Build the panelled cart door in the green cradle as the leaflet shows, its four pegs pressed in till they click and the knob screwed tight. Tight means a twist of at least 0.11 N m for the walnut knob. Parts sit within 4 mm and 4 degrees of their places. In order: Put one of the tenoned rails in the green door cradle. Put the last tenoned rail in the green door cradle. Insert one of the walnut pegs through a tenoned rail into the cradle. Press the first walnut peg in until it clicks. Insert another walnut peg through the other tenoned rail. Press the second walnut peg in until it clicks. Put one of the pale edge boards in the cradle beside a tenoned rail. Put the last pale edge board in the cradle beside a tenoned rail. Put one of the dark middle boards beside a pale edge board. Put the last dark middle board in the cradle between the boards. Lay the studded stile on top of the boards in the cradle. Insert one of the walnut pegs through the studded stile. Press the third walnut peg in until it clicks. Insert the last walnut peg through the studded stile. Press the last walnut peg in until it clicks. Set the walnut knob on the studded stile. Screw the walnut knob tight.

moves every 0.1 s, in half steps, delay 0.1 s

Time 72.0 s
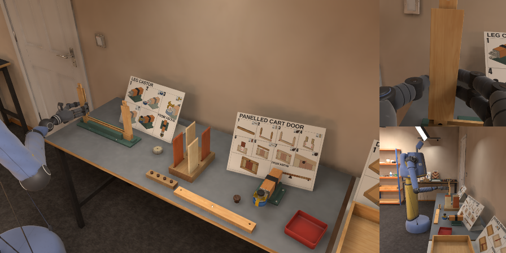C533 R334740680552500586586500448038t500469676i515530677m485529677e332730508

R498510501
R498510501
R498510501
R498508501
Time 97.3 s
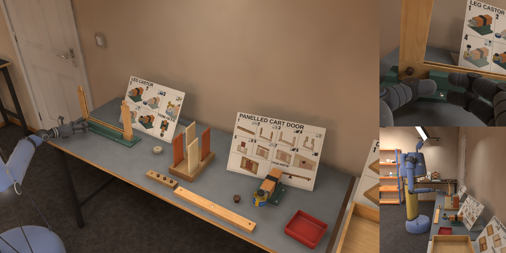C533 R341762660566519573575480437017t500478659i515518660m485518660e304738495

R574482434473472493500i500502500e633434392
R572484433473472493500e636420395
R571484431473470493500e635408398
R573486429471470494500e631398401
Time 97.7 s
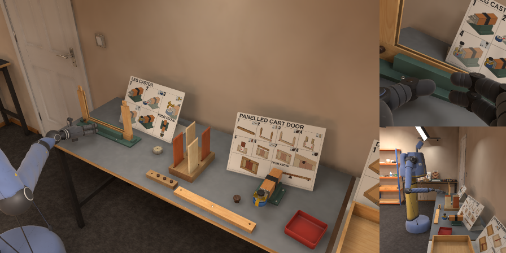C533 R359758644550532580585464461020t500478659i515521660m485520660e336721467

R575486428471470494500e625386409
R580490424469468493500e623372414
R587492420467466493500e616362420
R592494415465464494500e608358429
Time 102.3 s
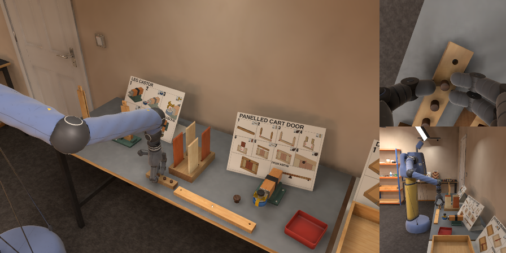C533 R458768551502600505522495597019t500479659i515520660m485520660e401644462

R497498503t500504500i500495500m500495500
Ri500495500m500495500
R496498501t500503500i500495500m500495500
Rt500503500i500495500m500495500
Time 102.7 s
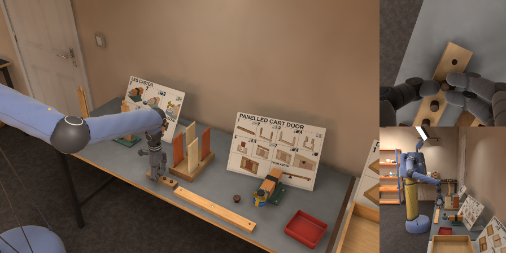C533 R458768551501600505523495597005t500485658i515513660m485513660e401644463

Rt500503500i500495500m500495500
Rt500500499i500499499m500499499
Rt500501498i500499498m500499498
R498500501
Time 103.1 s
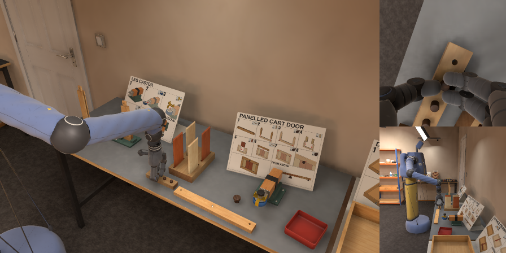C533 R458768551501600505523495597001t500486659i515510661m485510661e401644463

R498498501t500503499i500498499m500498499
hold
hold
R498488501
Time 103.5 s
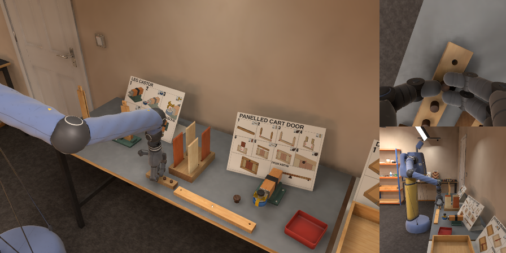C533 R458769551501600505523495597001t500486657i515510660m485510660e401644463

R498480499
R496476499499498498500
R496476499
R496472501500500500500
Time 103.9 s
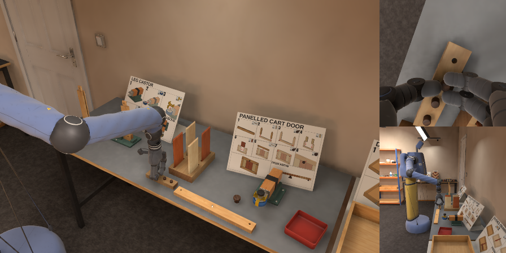C533 R458765551502600505522495597001t500487658i515511660m485509660e401643461

R498468501
R499478502
hold
R496496501t500501500
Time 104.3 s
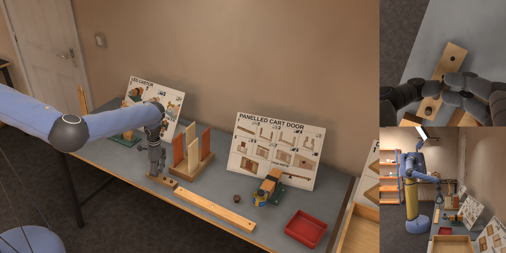C533 R458761551502600505522495597001t500487658i515511660m485509660e401641460

hold
R492494507504502501500
R468482532523516506500
R440470559542532508500
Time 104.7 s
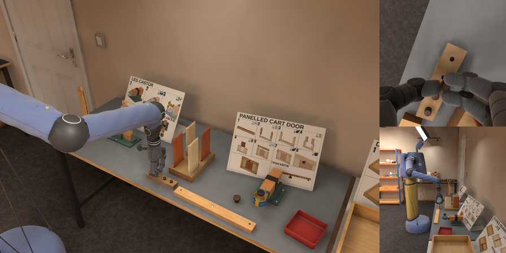C533 R457761552501600506523494597001t500487658i515511660m485509660e401641460

R427468570553540511500
R423472573556540513500t500502499i500497499m500498499e443524406
R426480574556540513500e441526413
R426490574555538511500e444526425
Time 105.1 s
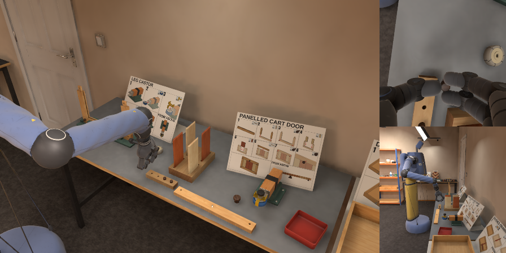C533 R444755566500592538548466581001t500487658i515510660m485509660e392645443

R428496573553536511500e444534437
R425500572553536511500e443546448
R427502570553538511500e442556459
R427502570553538509500
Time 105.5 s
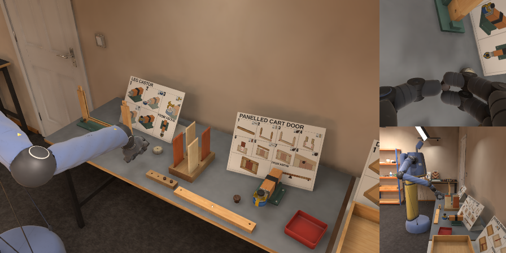C533 R429754583507573568569447549000t500487658i515510660m485508659e381652431

R427502571552536508500
R425508572553536509500
R427514571551538510500
R427522571550538508500e421632536
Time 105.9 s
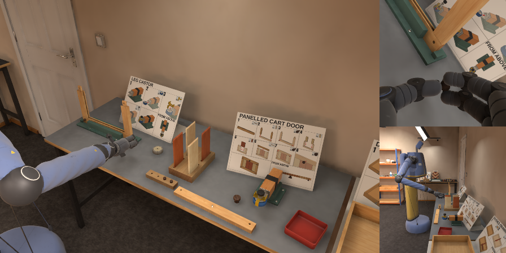C533 R415754598522547586582443510000t500487658i515510660m485508659e369669429

R430526568550538508500e411640553
R441534568544534508500e408638569
R460544568535528506500e412628582
R478538554524520503500e435592571
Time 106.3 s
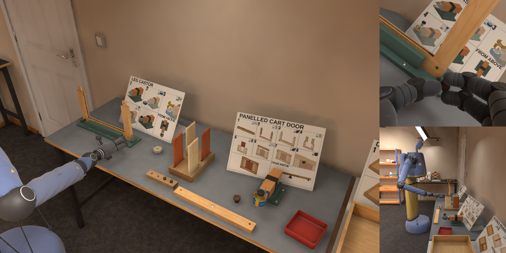C533 R401760615544517588583454468000t500487658i515510660m485508659e349702443

R489520526513512500500e468546539
Re489514512
hold
hold
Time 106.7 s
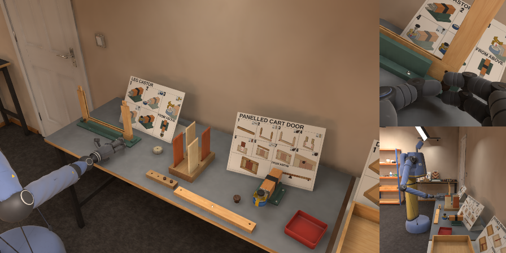C533 R400764620549511586581458459000t500487658i515510660m485508659e344708448

R506496515
R517496528
R520496532499500498500
R514498525
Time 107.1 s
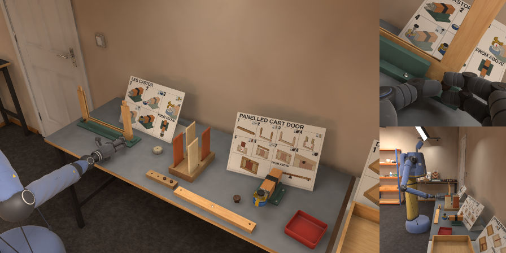C533 R402764622550510586581458458000t500487658i515510660m485508659e345709451

R509500516
R505500511
R503498510
R503496510
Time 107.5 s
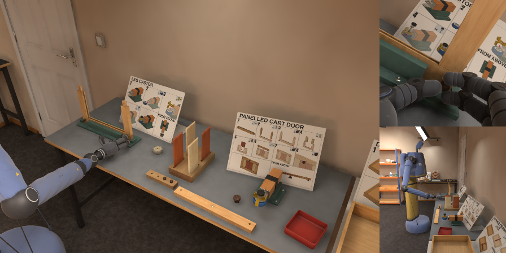C533 R404764626550510586580458458000t500487658i515510660m485508659e346710455

R502496508
R502496506
R499498504
R499498504
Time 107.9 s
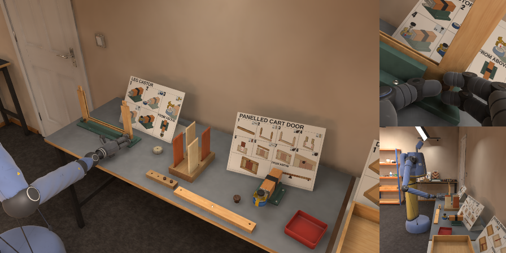C533 R405764628550510586580458458000t500487658i515510660m485508659e346711456

hold
hold
hold
R499498502497494503500t500503499i500497499m500498500
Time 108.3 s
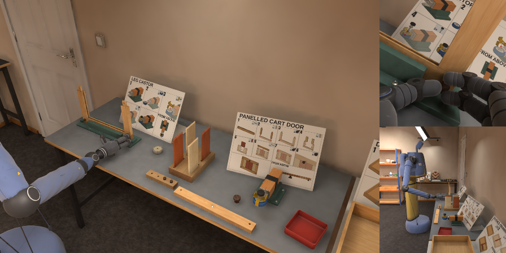C533 R406764628550510586580458458000t500487658i515510660m485508659e346711456

R497500503493488504500t500504498i500496498m500497499
R497502503491486505500
R495502504493486504500t500504498i500496498e535470492
R497500505494490502500
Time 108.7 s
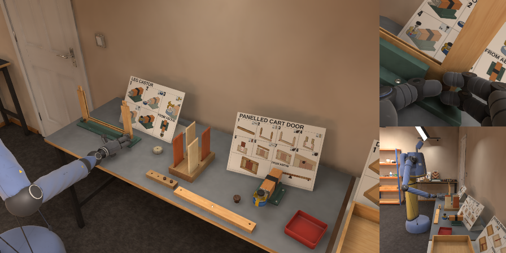C533 R405765629543515589585458466000t500487658i515509659m485507659e350707455

R499500504i500497499
R500500506
R502502506i500496499
R504500507t500504498
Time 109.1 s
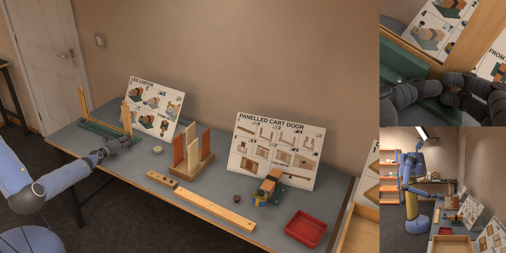C533 R405765629540517590586458470000t500487658i515509659m485507659e354704455

R504500507
R505498509
R500498508
R500500506
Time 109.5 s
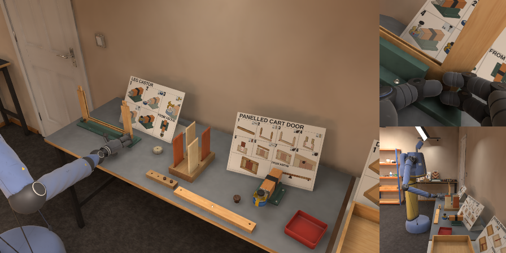C533 R406765630540518590586459470000t500488658i515509659m485507659e354704455

R500500506
hold
hold
R499500504502502501500
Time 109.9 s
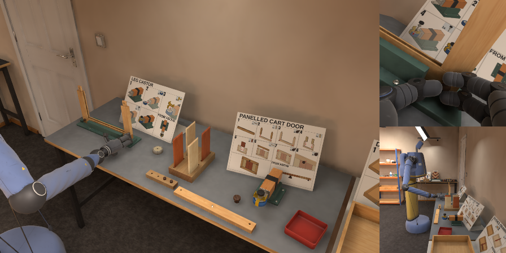C533 R406765631540518590586458470000t500488658i515509659m485507659e354705455

R499500502504502505500t500501499i500500499m500502500
R499500502504502505500t500496500i500506500m500508501
R499500502504500505500t500492501i500509500m500512501
R498500501504500507500t500492501i500509501m500512502
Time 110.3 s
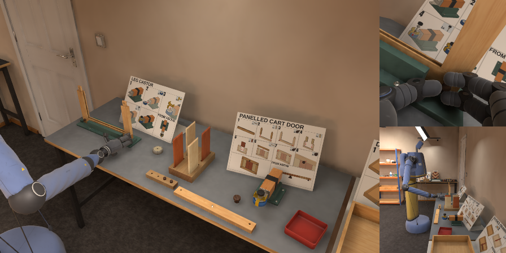C533 R406765631540517590587462469001t500486657i515512659m485509658e353705455

R499498498504502505500t500492502i500508502m500512503
R497496497502504499500i500506501m500510503
R496496493501506498500t500496501i500502501m500509503
R489496484505510503500i500499500m500507503
